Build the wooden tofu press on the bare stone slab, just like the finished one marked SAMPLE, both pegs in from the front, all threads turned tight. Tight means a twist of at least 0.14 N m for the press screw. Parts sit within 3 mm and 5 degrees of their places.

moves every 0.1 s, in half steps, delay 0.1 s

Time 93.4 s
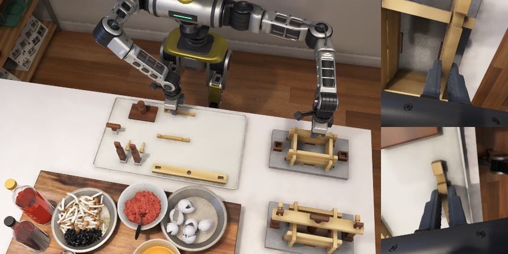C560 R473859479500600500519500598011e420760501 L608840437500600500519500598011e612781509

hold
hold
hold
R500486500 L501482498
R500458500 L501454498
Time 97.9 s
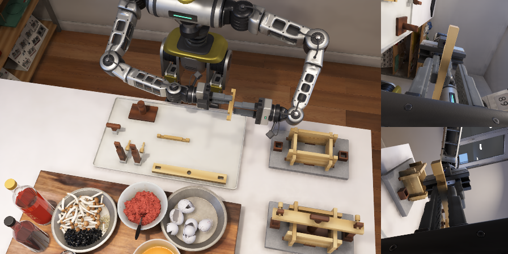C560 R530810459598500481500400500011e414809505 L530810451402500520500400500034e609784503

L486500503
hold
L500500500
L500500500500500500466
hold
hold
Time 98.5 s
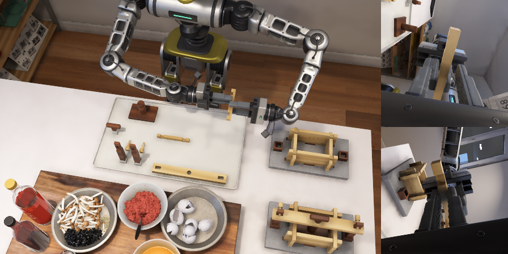C560 R530810459598500481500400500011e414809505 L527810451402500520500400500023e608784502

hold
hold
hold
R500500500500500500523
hold
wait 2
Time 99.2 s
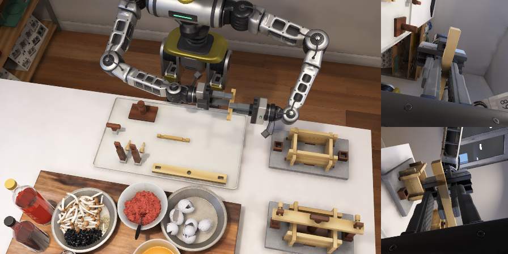C560 R530810459598500481500400500034e414809505 L527810451402500520500400500011e608784502

R486500503 L516500498
R457500508499498502500 L543502490499500497500
R440504509495494507500 L566504483498500488500
R440510507489486515497 L575508478495500476500
R452516501486480522500 L576512476494500469500
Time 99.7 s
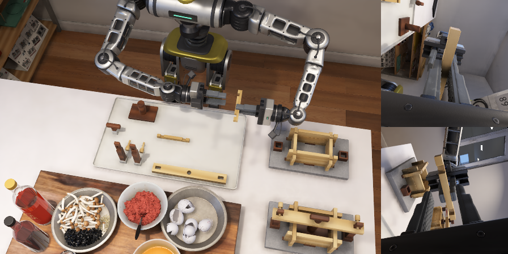C560 R523810460598502483502400501034e407807507 L535810450402503519497400501011e609784504

R462516497483478525500 L574514475494500465500
R467516495482478527500 L570514474492500462500
R469518495482476527500 L568514475492500462500
R469518495482476527500e507476490 L568514475492500462500e494486489
R469518495484478526500e511452485 L569514475492500462500
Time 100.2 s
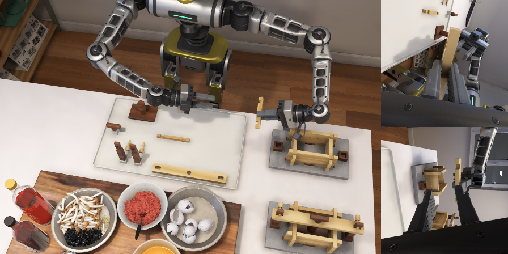C560 R512815460597523500522404519031e403796506 L555814443408535518465406507011e609782504

R470516494484478526500e509448489 L570512474492500462500
R468514493482478527500e514458488 L569514475492500462500
R467520495482478527500e516468489 L570514474492500462500
R466518494483478525500e515464491 L572514474492500462500
R468516493483478525500e517466492 L572512474492500462500
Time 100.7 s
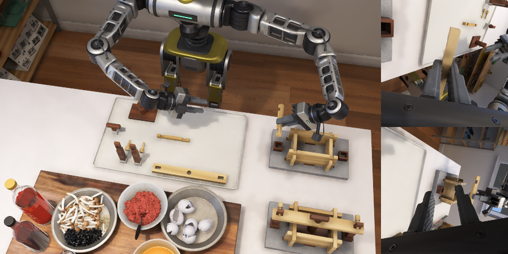C560 R504819458588546514538416540031e406786503 L574817436426566514436424513011e607779500

R468516493483478525500 L572510474492500462500
R466516492482478527500 L572512474494502463500
R465516491482478527500 L575512473492502462500
R465516491483478525500 L575510473492500462500
R466516492483478525500 L575510473492500462500
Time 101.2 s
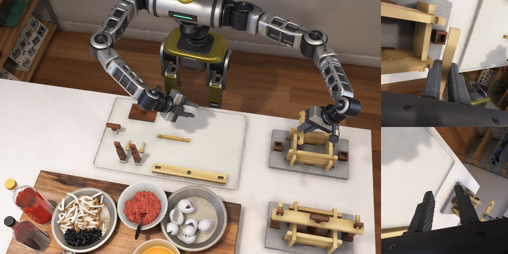C560 R495824456570568520546435561031e411778501 L593820430452587510414451517011e603776495

R465516491482478527500 L575510473492500462500
R464516489482478527500 L573508473492500462500
R465516489483478525500 L573512473492502462500
R464514489484478526500 L573522473492502462500
R463514490484478528500 L560534478494500469500
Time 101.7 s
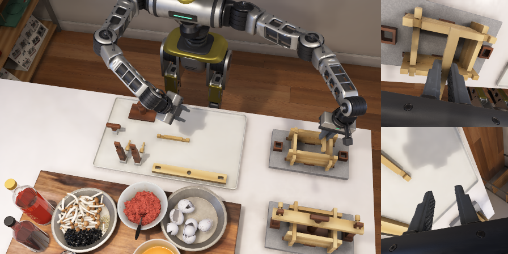C560 R485828454548585520544457579031e415772500 L613822423485599504403484519011e599774489

R464514489482478527500 L537546485495500482500
R465514489483478525500 L516542494497502492500
R464512489483478525500
R464512489482478527500 L500506500
R464512487482478527500
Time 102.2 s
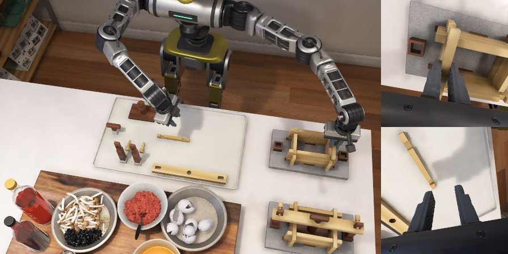C560 R475831451523597513534480592031e419767500 L622831420500600500402500519011e598776488

R466528488483480523500
R470554489484482521500
R477570492489486515500
R491566496494492508500
R498546499
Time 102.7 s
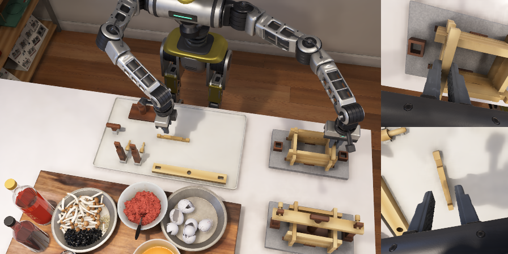C560 R467842448501600501519499598031e421767499 L622831420500600500402500519011e598776488

R500520500
hold
hold
R500524500 L500512500
R500548500 L500524500
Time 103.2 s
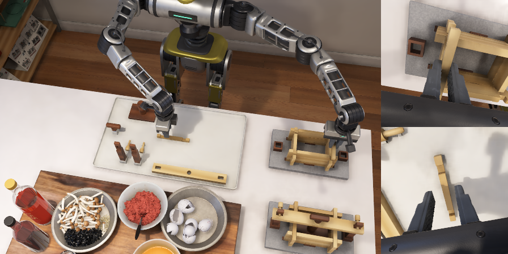C560 R467848448500600500518500598031e421770499 L622831420500600500402500519011e598776488

R500556500 L501530498500498500500
R500546500500502500469e511520496 L500526500
R500526500 L500522500
R498508499500500500500 L500518500
L500512500
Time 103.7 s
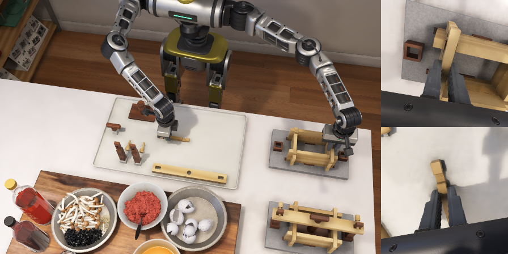C560 R467859448500600500519500598011e423775498 L622838420500600500402500519011e598778487

hold
hold
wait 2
L500502500500500500517
hold
hold
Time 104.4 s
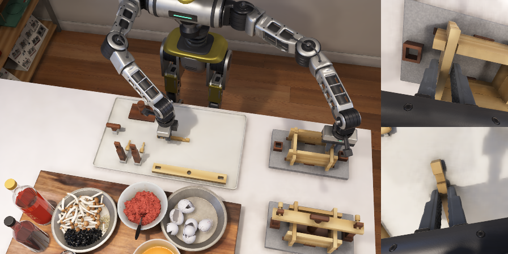C560 R467859448500600500519500598011e423775498 L622839420500600500402500519028e598779487

hold
R500488500 L499484497
R500458500 L498456499
R507430503502504494500 L485440504501500507506
R518420508510510487500 L463442515503500519500
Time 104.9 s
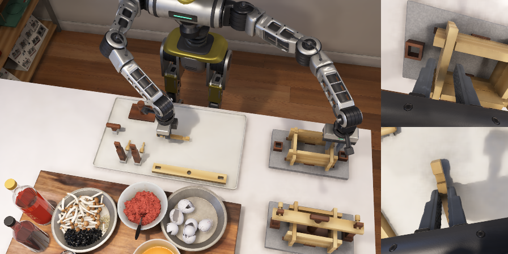C560 R467853448500600500519500598011e423773498 L621833419499600500402499519028e598778487

R533434510515516480500 L441458520505500528500
R542458509517522477500 L431476525507500534500e513490514
R543476512517524475500 L428486526508500536500
R543480512518522473500 L426488525508500538500
R544480510519522471500 L426490525508500538500
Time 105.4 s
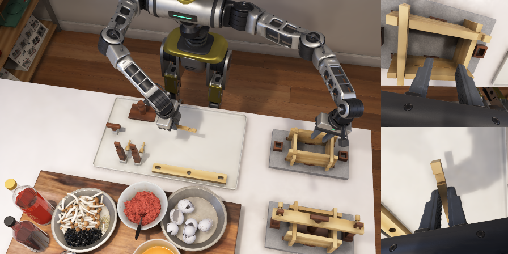C560 R476840450521597512534482592011e421770499 L605825425472596505406472518034e601775491

R545482511519524471500 L426490525508500538500
R545480511518524473500 L427488527508500538500
R545478511518522473500 L428486526508500538500
R544478510518522473500 L428486526508500538500
R543480507518522473500 L428488526508500538500
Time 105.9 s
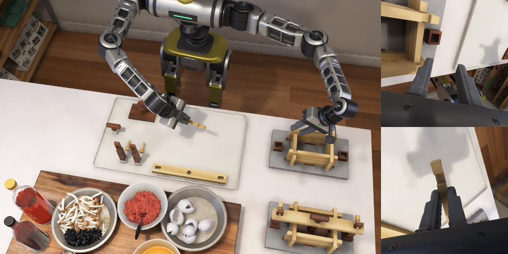C560 R488834453547586520544457579011e419776499 L586822432442581511421441515034e605778496

R544478508518522473500 L428486526508500538500
R544478508518524473500 L429484524508500538500
R543478507518524473500 L429484524508500538500
R543478507518522473500 L431484525508500538500
R543476507518522473500 L431484523508500538500
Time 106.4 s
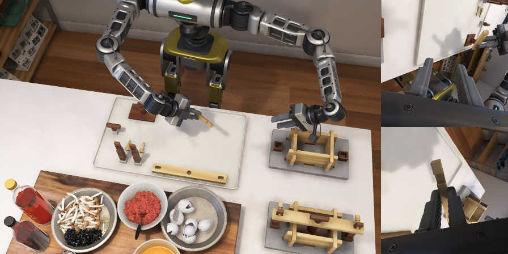C560 R500829455571567521546434559011e416782499 L567818439418555516446417511034e608781501

R543476507518524473500 L433484523508498538500
R541476507518524473500e484520506 L432484525508500538500
R539476506516522472500 L432484525506500537500
R541476505516522472500 L435484524506500535500
R541476505518522473500 L436482522508500536500
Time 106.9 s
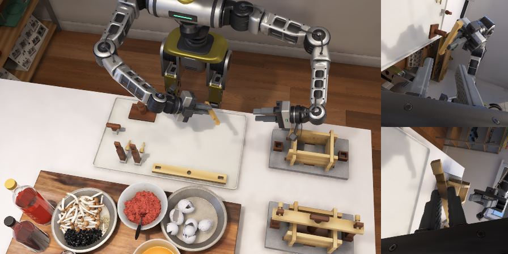C560 R511822457589545513537415538011e412788501 L548813445405523519477403505034e609783504

R540476504518524473500 L444484519507500534500
R538476503518524473500 L456488516504500526500
R538474503518522473500 L474492510502498516500
R538476503518522473500 L489498506
R538476503518524473500
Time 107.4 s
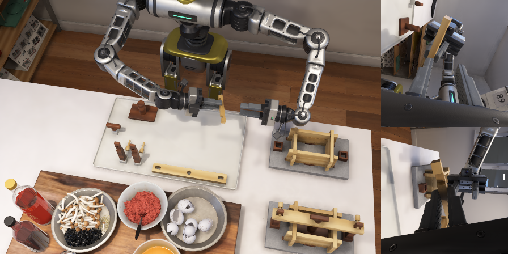C560 R521816458598520499520403516011e411797503 L537810449402500519500400500034e609784504

R538476503518524473500 L500500500
R533478503515520476500
R525484502512516481500
R515490500507510488500
R506496501
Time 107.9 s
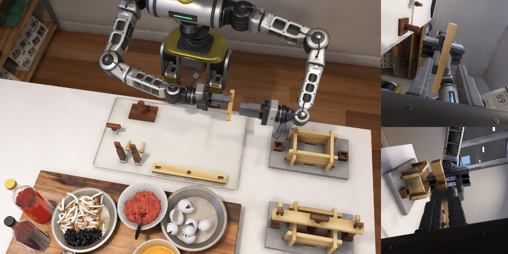C560 R530810459598501482501400500011e413807505 L537810449402500518500400500034e609784504

hold
R499500502500500500500
hold
R500500500
L488500502
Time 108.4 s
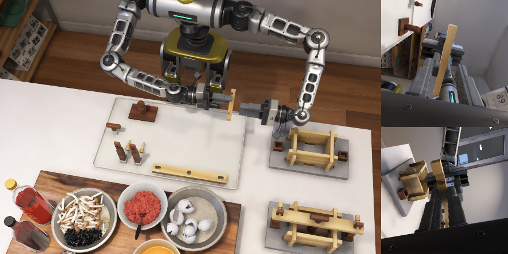C560 R530810459598500481500400500011e414809505 L537810449402500519500400500034e609784504

L469498506
L457498510
L457500510
L467500505
L484500502
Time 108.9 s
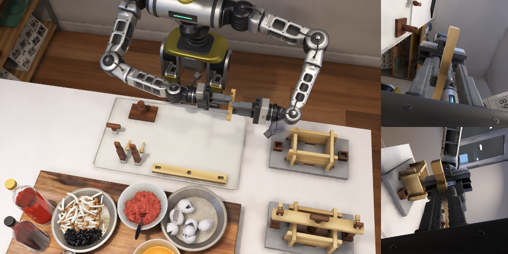C560 R530810459598500481500400500011e414809505 L528810451402500519500400500034e609785503

hold
hold
L502500501500500500466
hold
hold
hold
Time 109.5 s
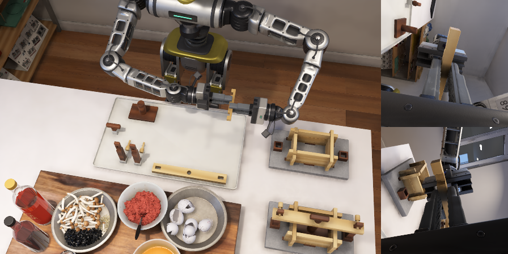C560 R530810459598500481500400500011e414809505 L527810451402500519500400500011e609785503

hold
hold
R500500500500500500523
hold
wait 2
R483500504 L514500497
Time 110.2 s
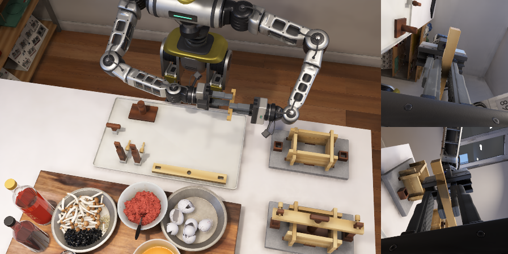C560 R530810459598500481500400500034e414809505 L527810451402500519500400500011e609785503

R457500510 L541500491501500498500
R432500516494494504500 L559504484498500488500
R424500526486484512500 L561510480495500476500
R425498528481478518500 L553512479493500466500
R431500529479476519500 L545514480492502462500
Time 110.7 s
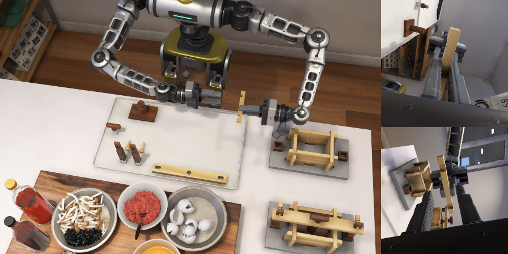C560 R518810462599503486504400505034e403807509 L538811448402509518491400502011e610784504

R437500530478474521500 L541514481492502462500
R438502528478472521500 L541514481492500462500
R438500528478472521500 L541514481492500462500e501488498
R438502528478474521500 L544514480494500465500e500488496
R438502528478474521500 L544514480494500465500e497490492
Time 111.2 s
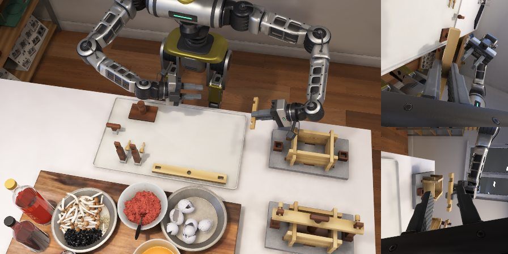C560 R501810470598521507518405527034e392796513 L549815443411543517458410508011e610782504

R436502527478474521500e484480506 L544514480492500462500e497490492
R434500526478474521500e477464514 L544512480492500462500
R434500526479474519500 L543510481492500462500
R436500527479474519500 L545512480492500462500
R436502527478474521500 L545510480492500464500
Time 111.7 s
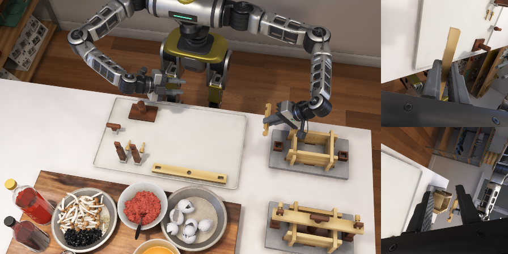C560 R483810477588541522526418550034e385787517 L561818438431571513430430514011e608780502

R435502524478474521500 L545512480492500464500
R435500524480474522500 L545510480492500462500
R435500524480474522500 L546510479494500463500
R433500523479474519500 L548508479494500463500
R433500523479474519500 L548508479492500462500
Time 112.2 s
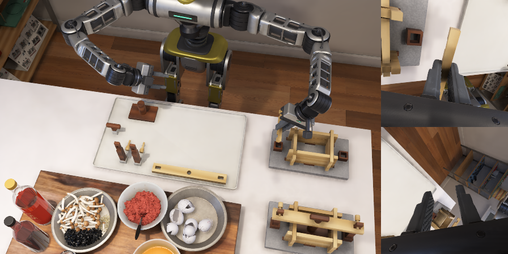C560 R466810484572562531526435571034e380780522 L574821433459591508411458517011e607778499

R433500523478474521500e483470525 L546506479492500462500
R434500522478474521500 L548512479492500464500
R434500522478474521500 L548520479492500464500
R432500521480476522500 L538532484494500469500
R432500521481476520500 L521544492497500481500
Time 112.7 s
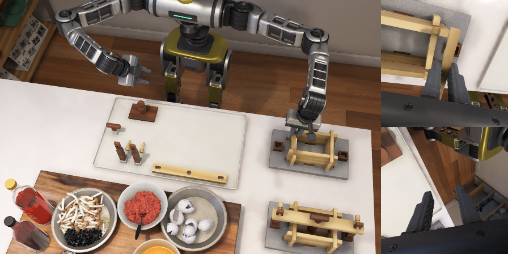C560 R448811490552580531517455588034e375774529 L587824427491600501402491519011e605777497

R432500521479474519500 L510540498499500493500
R434498522478474521500 L504520500
R433496519478474521500
R433498519478474521500e482488542 L500500500
R433498519480476522500e482486547
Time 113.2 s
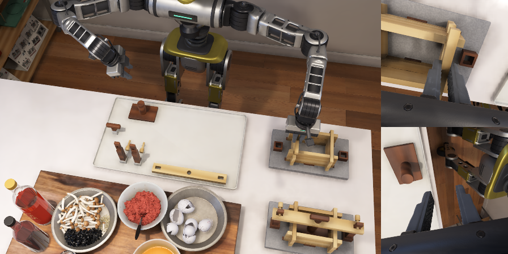C560 R430810495529593522502476597034e370771539 L590831426500600500402500519011e605778496

R433496519480476522500 Le498492499
R434496517479474519500
R434496517479474519500
R441498516481478518500
R453498512485484515500
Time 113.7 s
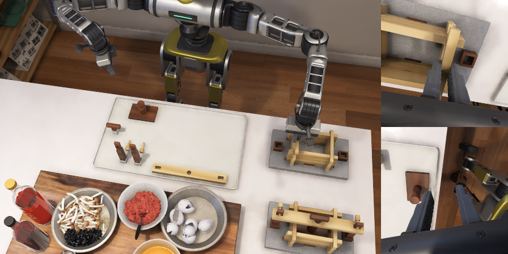C560 R412809500508599507482494598034e365770552 L590831426500600500402500519011e605777496

R471498507492490509500
R488498503
R497500501499498502500
hold
hold
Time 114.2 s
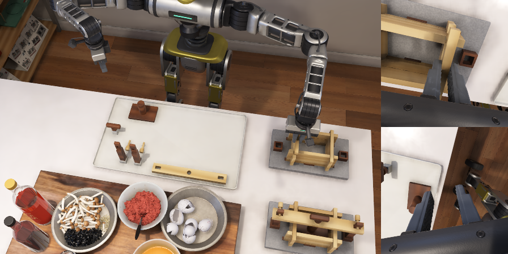C560 R405809502500600500473500596034e364771559 L590831426500600500402500519011e605777496

L500512500
L500526500
L500530500
L500524500
L500522500
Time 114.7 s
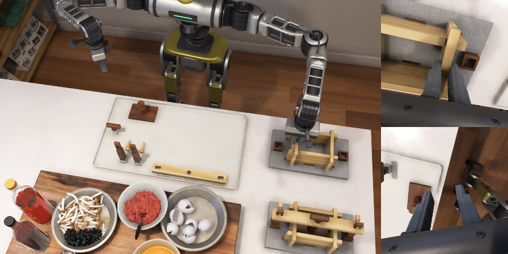C560 R405809502500600500473500596034e364771559 L590835426500600500402500519011e605778496

L500520500
L500512500
hold
hold
L500502500500500500517
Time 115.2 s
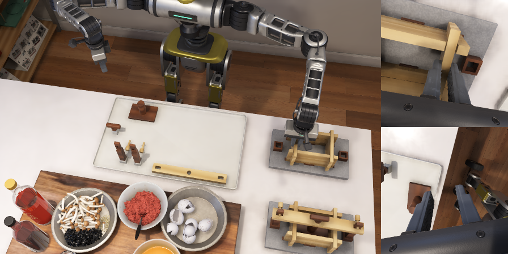C560 R405809502500600500473500596034e364771559 L590839426500600500402500519011e605778496

hold
hold
hold
L500482500
L498454499
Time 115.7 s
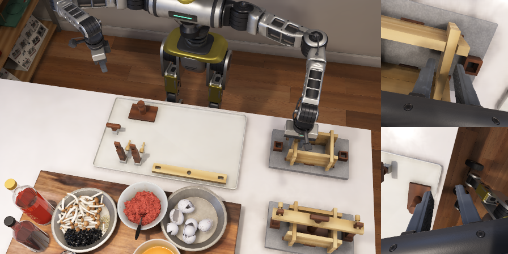C560 R405809502500600500473500596034e364771559 L590839426500600500402500519028e605778496

L479442508500498500526
L445450526
L418468539500498500500
L404488546500496500500
L401500549
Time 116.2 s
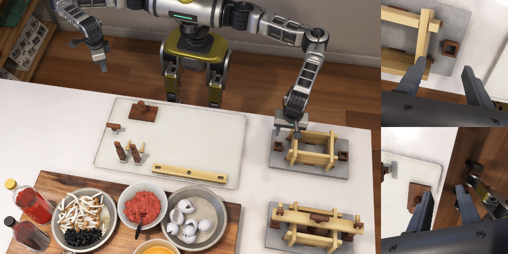C560 R405809502500600500473500596034e364771559 L577827432500600499402500518054e606777498

L398504550500496500500
L398502550502496501500e487486484
L398502550502496501500e481484474
L399502548502496501500
L399504548502496501500
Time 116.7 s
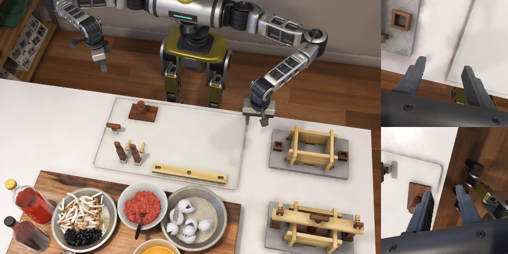C560 R405809502500600500473500596034e364771558 L550828445501600499401501514054e604775495

L397504547
L398502550500496500500
L398502550
L399502548501496503500e439480450
L399504548501496503500e428476449
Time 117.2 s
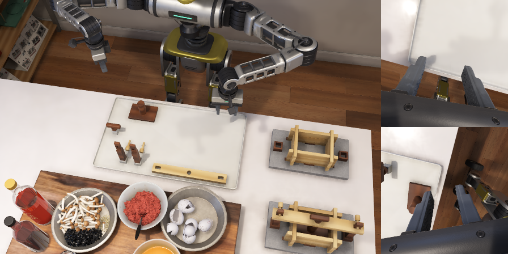C560 R405809502500600500473500596034e364771558 L523829458501600499401501511054e592772483

L399502548500496500500
R500500500 L399502548500496500500
L399502548501496503500
L401502549501496503500
L399502548500496500500
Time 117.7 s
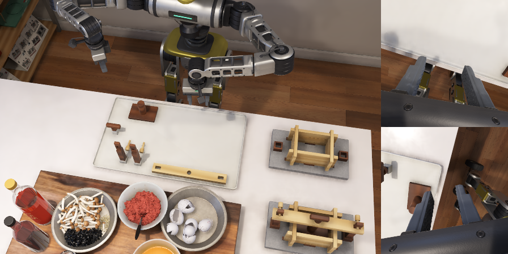C560 R405809502500600500473500596034e364771558 L496829470500600500400500507054e570767470

L399502548500496500500
L399502548e392488488
L401504549501496503500
L401508547
L415518540500496500500
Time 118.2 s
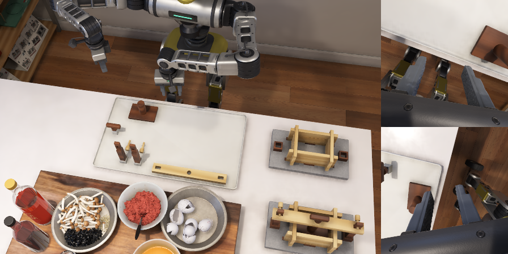C560 R405809502500600500473500596034e364771558 L469830483500600500400500503054e541765465

L442528527
L470526515
L489514506
hold
hold
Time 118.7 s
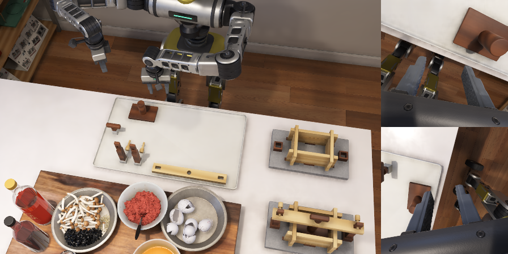C560 R405809502500600500473500596034e364771558 L458835489501600500400501502054e525767467

hold
B503500495
B514500481
L498500499 B527499463
B536498450
R494502498 B537498449
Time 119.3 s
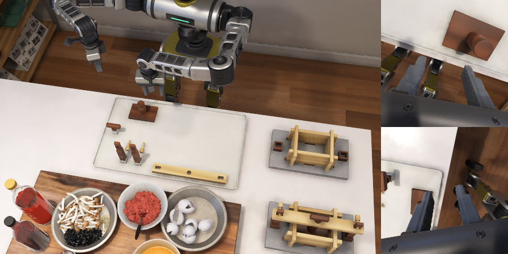C560 R399809502500600500480500598034e362771560 L451835485500600500400500509054e519767460

B530499458
B517500476
R504498502
R504498500
hold
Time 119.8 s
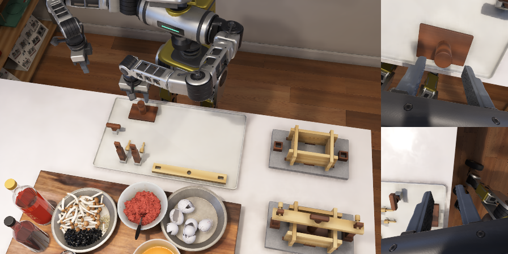C560 R388809501500600500491500600034e358771565 L438835479501600500402501519054e501767446

hold
hold
hold
L500504500
L499524497
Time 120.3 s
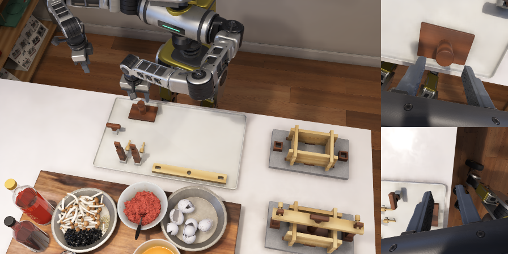C560 R389809502500600500490500600034e358771564 L439835480500600500402500519054e501767446

L500546496
L500552496
L501546498
L500528500499500502500
hold
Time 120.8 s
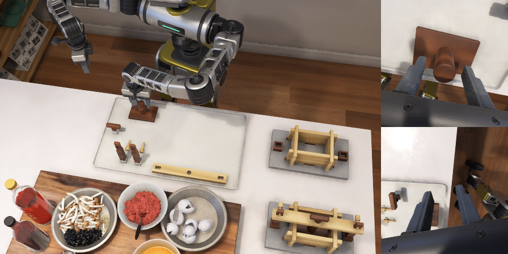C560 R389809501500600500490500600034e358771564 L439846479500600500402500519054e500773446

hold
L501498498500500500460
L501498498500500500460
L500500500500500500460
L500500500500500500490
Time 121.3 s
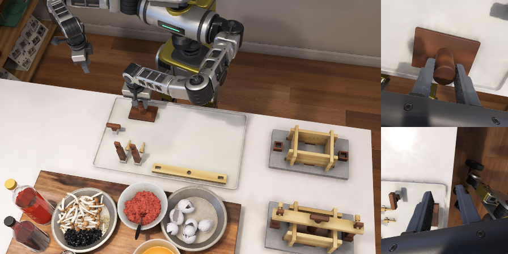C560 R389809501500600500490500600034e358771564 L439846479500600500402500519029e500773445

L500500500500500500490
L500500500500500500490
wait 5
L500468500
L500434500
L503406499
L510396498
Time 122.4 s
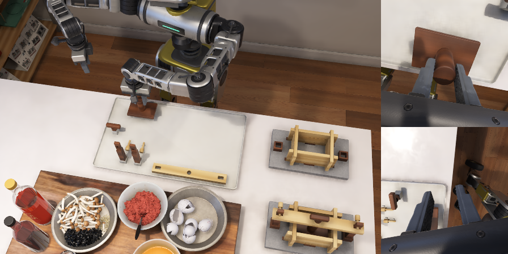C560 R389809501500600500490500600034e358771564 L439837479500600500402500519029e501770445

L538406488
L568428479
L593460471
L606484465
L612496463
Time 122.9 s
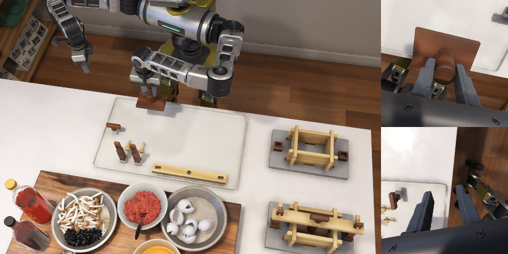C560 R389809501500600500490500600034e358771564 L454819474499600499402499519029e517760443

L611496465
L613496466
L613498466e630514521
L612498463
L612498463
